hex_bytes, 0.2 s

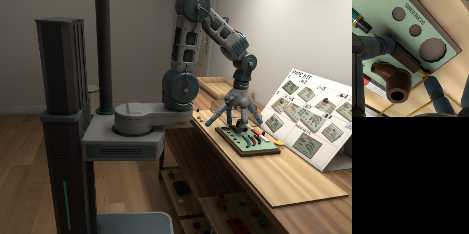R 269 422 1004, 0 100 0, -26 0 97, 64, tips 0 -41 157, 119 0 142, 0 42 158, -119 0 142. Base. Camera 474, 2 37 93, 100 -6 0

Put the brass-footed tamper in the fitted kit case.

7FC7FF81C800800800B1A800800800800800800800800800800800800800800800
